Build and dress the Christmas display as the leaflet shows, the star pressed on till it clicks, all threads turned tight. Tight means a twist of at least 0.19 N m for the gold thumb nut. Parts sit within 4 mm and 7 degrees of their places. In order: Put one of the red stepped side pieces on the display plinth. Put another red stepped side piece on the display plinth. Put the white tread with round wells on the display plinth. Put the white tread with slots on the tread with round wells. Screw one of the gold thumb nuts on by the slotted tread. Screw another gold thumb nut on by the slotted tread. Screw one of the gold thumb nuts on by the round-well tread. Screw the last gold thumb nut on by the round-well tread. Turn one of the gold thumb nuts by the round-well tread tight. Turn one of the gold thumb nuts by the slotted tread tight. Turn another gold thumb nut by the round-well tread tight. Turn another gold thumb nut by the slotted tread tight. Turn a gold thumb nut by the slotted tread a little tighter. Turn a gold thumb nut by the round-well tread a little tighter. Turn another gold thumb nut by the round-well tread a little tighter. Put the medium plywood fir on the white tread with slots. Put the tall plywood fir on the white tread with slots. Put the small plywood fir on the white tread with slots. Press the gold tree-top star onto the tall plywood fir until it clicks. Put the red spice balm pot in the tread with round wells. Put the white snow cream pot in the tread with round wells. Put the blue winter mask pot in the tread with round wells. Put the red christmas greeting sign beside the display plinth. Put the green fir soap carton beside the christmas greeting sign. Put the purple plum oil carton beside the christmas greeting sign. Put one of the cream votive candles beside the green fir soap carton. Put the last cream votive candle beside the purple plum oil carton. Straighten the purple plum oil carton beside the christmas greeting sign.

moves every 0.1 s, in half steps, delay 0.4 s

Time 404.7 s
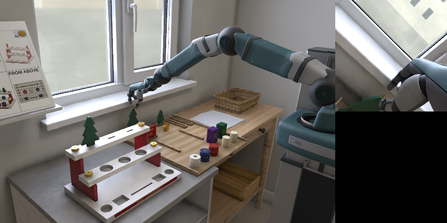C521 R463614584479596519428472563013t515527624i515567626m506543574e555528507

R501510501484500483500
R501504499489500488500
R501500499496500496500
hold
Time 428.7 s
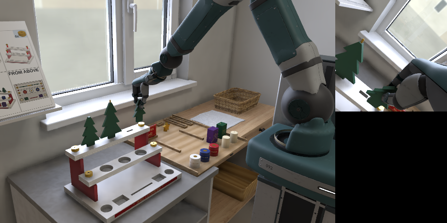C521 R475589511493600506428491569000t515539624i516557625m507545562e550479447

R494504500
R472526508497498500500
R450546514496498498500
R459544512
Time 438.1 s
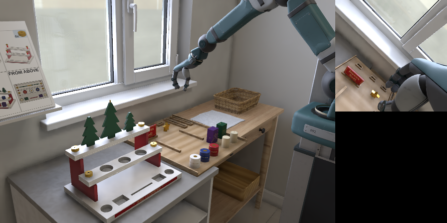C521 R519588576500600500424500566030t515524624i521569625m504570625e597486509

hold
hold
hold
R480544519
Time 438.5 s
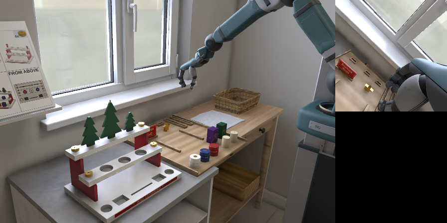C521 R526588582501600500425500566030t515524624i521569625m504570625e604486518

R458588537
R450606546
R453604546
R455602543
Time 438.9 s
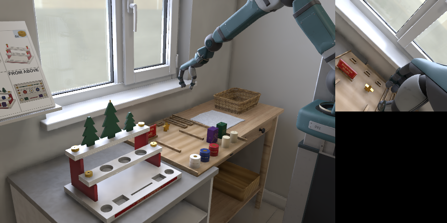C521 R525589583500600500424500566030t515524624i521569625m504570625e604486517

R453604543
R451606544
R457598542
R474560525
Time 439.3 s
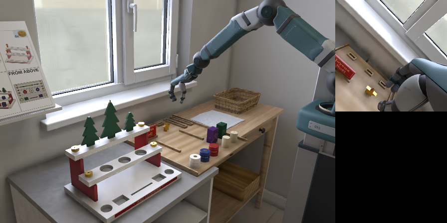C521 R515611592501600500424501566030t515524624i521569625m504570625e592503528

R491520508
hold
hold
hold
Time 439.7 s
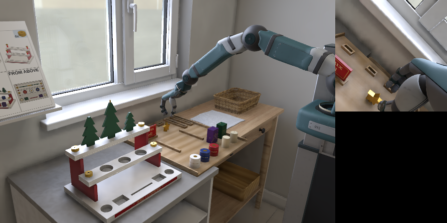C521 R505633601502600500425502566030t515524624i521569625m504570625e583530537

hold
R501500501
R500500503
hold
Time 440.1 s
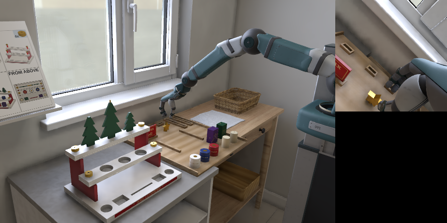C521 R504633601501600500425500566030t515524624i521569625m504570625e583530537

hold
hold
R496522501
R491542506
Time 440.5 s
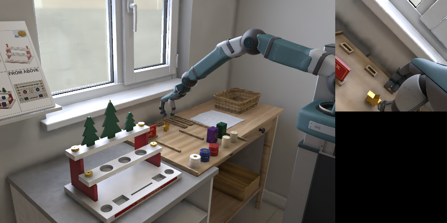C521 R504633602501600500425500566030t515524624i521569625m504570625e583530537

R493548507
R497544503
R500540500
R500538500
R500524500
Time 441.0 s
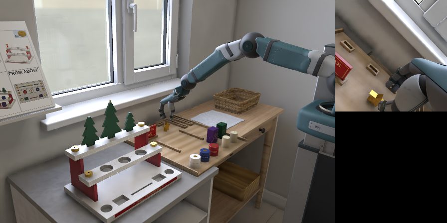C521 R504638602501600500425501566030t515524624i521569625m504570625e582535538

hold
hold
Rt500505500i500495500m500495500
hold
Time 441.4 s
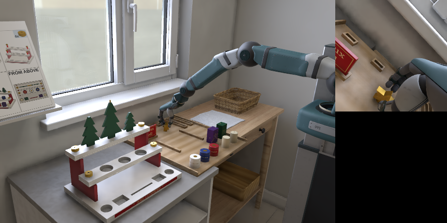C521 R503647603501600500425501566030t515524624i521569625m504570625e581543538

Rt500505500i500495500m500495500
Rt500504500i500495500m500495500
Rt500504500i500495500m500495500
Rt500504500i500495500m500495500
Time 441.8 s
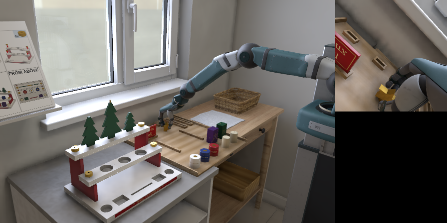C521 R503648603501600500425500566026t515527624i521567625m504567625e581544538

Rt500504500i500495500m500495500
Rt500504500i500495500m500495500
Rt499500500m500495500
Rt501510497i500494498m500497499
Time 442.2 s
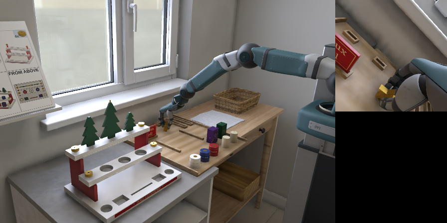C521 R503648603501600500425500566016t515531624i521562626m504562625e581544538

Rt502520493i499488495m501495497
Rt503528488i499484492m501493495
Rm501492495
Rt503527488i498482492m500490495
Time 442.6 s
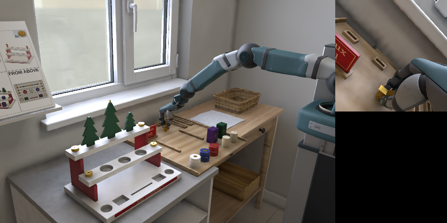C521 R503648603501600500425500566010t515533625i521558626m504557626e581544538

Rt503526489
hold
hold
R501476501
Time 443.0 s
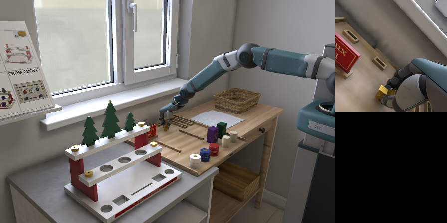C521 R503648603501600500425500566006t515536624i522557625m505558625e581544538

R501452499
R510428487
R517414475
R523404466
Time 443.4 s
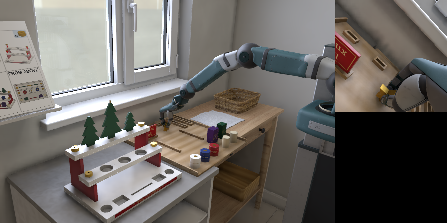C521 R503648602501600500425500566006t515536624i518558625m504556625e581544538

R528400459499498499500
R528398457
R526398455499498499500t501526489i502480492m501492497
R526398455499498499500
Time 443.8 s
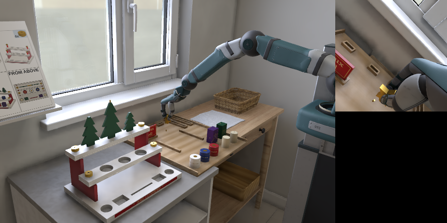C521 R505634600500600501424500566006t516536624i518558625m504556625e583529536

R528398457499498499500
R529398455499496499500
R529398455
R528398457i500482492m500490495
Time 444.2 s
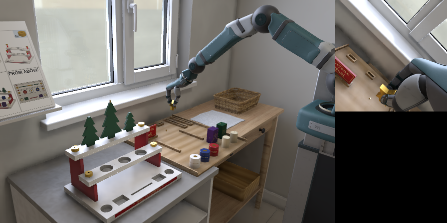C521 R511612591500600500424500565006t515536624i518557625m504556625e590507529

R528396457499496499500
R528396457
R525404459
R516440473499498499500
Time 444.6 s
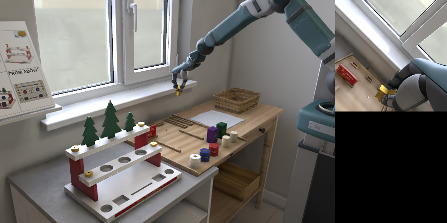C521 R517589582500600501422499563006t514536624i520557626m505557626e600490519

hold
hold
R497500500499500499500
Rt503526489
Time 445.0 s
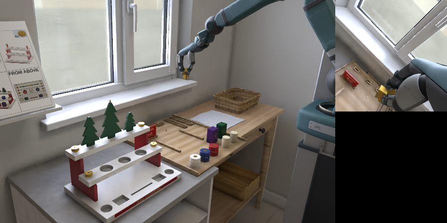C521 R523567573500600500421499562006t514536624i522556625m504558626e611478508

hold
hold
B504500500
B512500500
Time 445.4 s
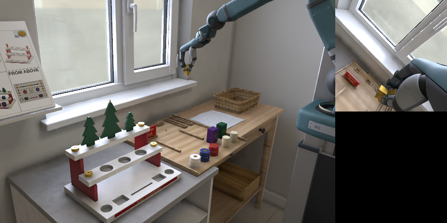C521 R524565572501600500421501561006t514536624i522556625m504558626e613477507

B522500500
B531500500
Rt504526489m501489494 B538500500
B545500500
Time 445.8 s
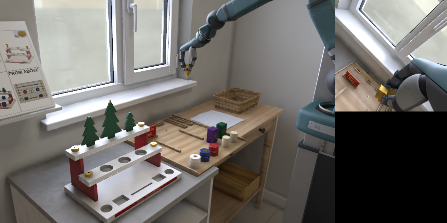C521 R523565571501600500421501561006t514536624i522556625m504558626e611477505

B552500500
B558500501
B562500501
B565500501
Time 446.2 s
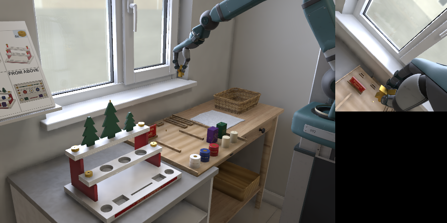C521 R515565562501600500421501561006t515536624i522556625m504558626e603477497

B568500500
B569500500
B569500500
B568500501
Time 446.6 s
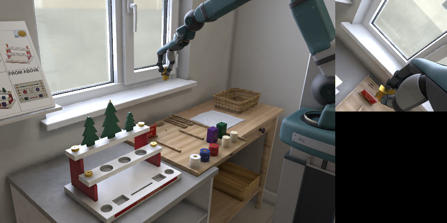C521 R497565544501600500421501561006t515536624i522556625m505558625e586477480

Rt505526489 B565500501
B561500500
B557500500
B551500500
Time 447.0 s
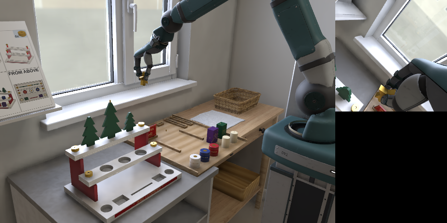C521 R474565520501600500421501561006t515536624i522556625m505558625e560477453

B545500501
B537500500
B529500500
B521500500
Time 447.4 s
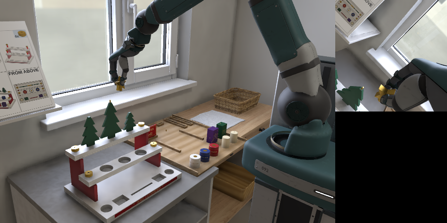C521 R457565503501600500421501561006t516536624i522556625m505557625e546477438

B512500500
hold
hold
hold
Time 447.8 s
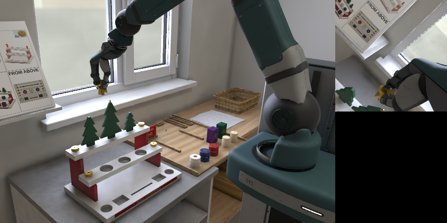C521 R445565490501600500421501561006t516536624i522556625m505557625e535477426

hold
hold
hold
hold
